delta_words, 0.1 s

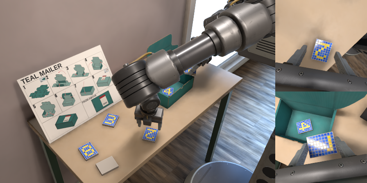R 282 748 1131, -47 88 10, 24 1 97, 73. L 55 814 782, 6 96 26, 97 0 -23, 77. Camera 875, 0 62 78, 100 0 0

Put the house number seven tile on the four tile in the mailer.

R left 60 down 4 near 29 tipaway 1 cw 7 tipright 1 close 10 L right 1
